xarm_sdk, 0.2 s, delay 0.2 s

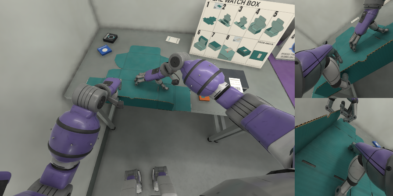R 473 -66 847, 0 1 -100, 30 96 1, 96, tips 15 -37 105, 22 129 107, 4 132 107, -13 131 104. L 407 96 908, 11 -2 -99, -97 22 -11, 22, tips 17 -21 107, 17 -73 107, 6 -44 74, -10 -40 66. Base. Head -6 60. Camera 101 -7 1389, 50 -5 -87, -10 -99 0
right.set_servo_cartesian([473.0, -65.7, 847.1, 179.3, -0.3, 162.8])
right.set_gripper_position(850)
right.move_thumb(15.0, -36.9, 105.4)
right.move_index(21.6, 129.4, 107.0)
right.move_middle(3.8, 132.1, 107.1)
right.move_ring(-12.7, 131.0, 104.5)
left.set_servo_cartesian([406.8, 95.5, 908.4, -173.7, 0.1, -102.9])
left.set_gripper_position(198)
left.move_thumb(16.6, -20.7, 106.6)
left.move_index(16.7, -72.6, 107.4)
left.move_middle(6.2, -43.6, 74.4)
left.move_ring(-9.9, -40.2, 66.0)
base.move(0.0, 0.0, 0.0)
head.move(-5.8, 60.2)

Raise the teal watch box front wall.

right.set_servo_cartesian([472.1, -67.6, 839.1, 181.3, -0.8, 162.4])
right.move_thumb(14.2, -35.9, 106.3)
right.move_index(21.5, 129.3, 107.0)
right.move_middle(1.8, 123.0, 113.1)
right.move_ring(-12.6, 130.7, 104.3)
left.set_servo_cartesian([435.0, 86.4, 901.6, -179.4, 0.1, -102.9])
left.set_gripper_position(191)
left.move_thumb(16.2, -21.2, 106.1)
left.move_index(16.4, -72.4, 107.4)
left.move_middle(6.2, -43.5, 73.8)
left.move_ring(-9.9, -40.2, 65.6)
